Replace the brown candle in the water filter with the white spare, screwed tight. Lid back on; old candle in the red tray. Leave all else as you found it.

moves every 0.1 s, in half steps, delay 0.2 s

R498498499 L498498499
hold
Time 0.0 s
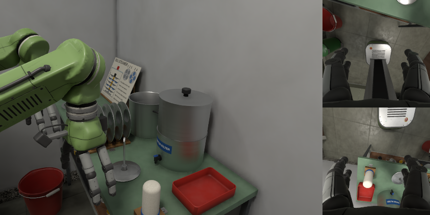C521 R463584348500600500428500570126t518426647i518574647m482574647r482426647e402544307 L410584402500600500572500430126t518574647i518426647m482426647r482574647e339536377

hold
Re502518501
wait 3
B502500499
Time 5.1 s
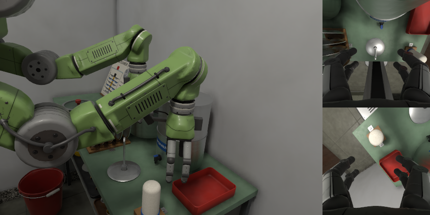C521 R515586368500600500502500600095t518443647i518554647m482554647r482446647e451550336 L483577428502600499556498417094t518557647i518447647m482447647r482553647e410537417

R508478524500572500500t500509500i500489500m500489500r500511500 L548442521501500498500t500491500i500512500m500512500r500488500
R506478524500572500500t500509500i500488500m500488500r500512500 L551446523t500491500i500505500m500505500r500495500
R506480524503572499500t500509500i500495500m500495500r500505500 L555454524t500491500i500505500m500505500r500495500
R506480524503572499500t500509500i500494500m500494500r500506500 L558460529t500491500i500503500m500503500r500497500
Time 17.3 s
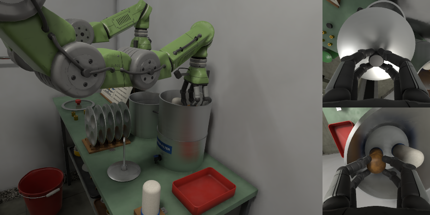C521 R534571440500600500446500584022t520483644i518521646m482522646r482477646e485527383 L477552501500600500590500456006t520510645i518488645m482488645r482513645e424513450

R499502497500376500500 Li505536477m505537476r505463476
R499502497500376500500 Li505536477m505537476r505463476
R498502499500378500500 Li505536477m505537476r505463476
R498502499500378500500 Li505536477m505537476r505463476
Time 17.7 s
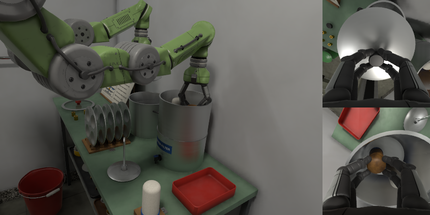C521 R534570440500600500401500513022t520483644i518521646m482522646r482478646e485524382 L477552502500600500590500456006t520510645i518488645m482488645r482513645e424513450

R496502499500378500500 Li505536477m505537476r505463476
R496502499502378501500 Lt495477487i505536477m505537476r505463476
R496502499502378501500 Li505536477m505537476r505463476
R496502499500376500500 Li505536477m505537476r505463476
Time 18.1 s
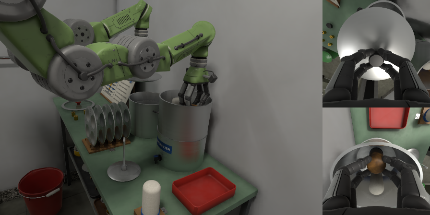C521 R534570440500600500418500442022t520483644i518521646m482522646r482478646e484520382 L477552502500600500590500456006t520510645i518488645m482488645r482513645e424513450

R496502499500376500500e499488502 Lt496477487i505535477m505537476r505463476
R496502499500376500500e499500502 Li505535477m505537476r505463476
R497502497500378500500e502502501 Li505535477m505537476r505463476
R497502497500378500500e499500502 Li505535477m505537476r505463476
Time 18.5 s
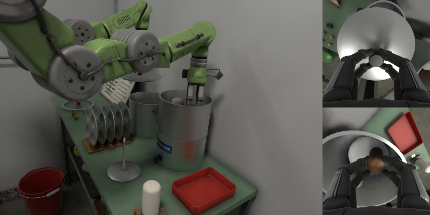C521 R534570440500600500502500400022t520483644i518521646m482522646r482478646e484516381 L477552502500600500590500456006t519510645i518488645m482488645r482513645e424513450

R497502497500378500500e499500502 Li506535477m505537476r505463476
R497502497500378500500e503500503 Li506535477m506537476r505463476
R497502497500382500500 Li506535477m506537476r506463476
R497502497500398500500 Li506535477m506537476r506463476
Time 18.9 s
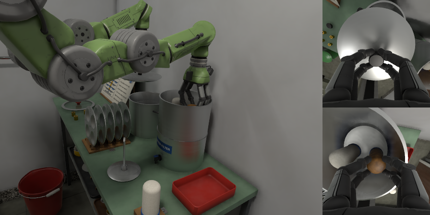C521 R534570440500600500577500436022t520483644i518521646m482522646r482478646e484516381 L477552502500600500590500456006t519510645i518488645m482488645r482513645e424513450

R497502497500422500500 Li506535477m506537476r506463476
R498502495500458500500 Li506535477m506537476r506463476
Li506535477m506537475r506463475
Li506535477m506537475r506463475
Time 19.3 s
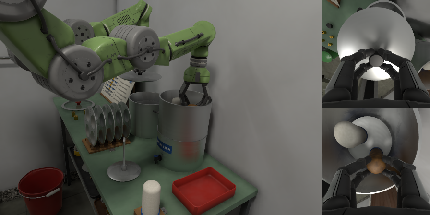C521 R534570440500600500600500495022t520483644i518521646m482522646r482478646e484514381 L477552502500600500590500456006t519510645i518488645m482488645r482513645e424513450

Li506535477m506537475r506463475
Rt499522489i500462479m500463481r500539479 Li506535477m506537475r506463475
R498500495t499513495i500474488m500475489r500527488 Li506535477m506537475r506463475
Rt499497501i500495498m500495498r500506498 Li506535477m506537475r506463475
R498498495t499488503i500508501m500506501r500494501 Li506535477m506537475r506463475
Rt499487502i500509501m500508501r500492500 Li506535477m506537475r506463475
Rt499487502i500511501m500509501r500492500 Li506535477m506537475r506463475
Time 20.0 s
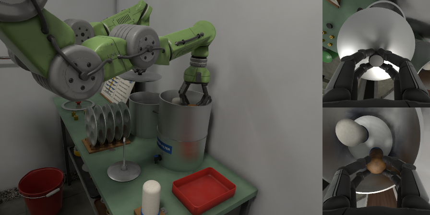C521 R534570440500600500600500498024t519481645i518521646m482523646r482477646e484514381 L477553502500600500590500456006t519510645i518488645m482488645r482513645e424513450

R497498497t499495500i500506500m500505500r500495500 Li506535477m506537475r506463475
R499490497500504500500t499500500i500501500m500501500r500499500e503484503 Li506535477m506537475r506463475e503502503
R499484497500516500500t500502500e505488504 Li506535477m506537475r506463475
R499482497500540500500r500501500e505494504 Li506535477m506537475r506463475
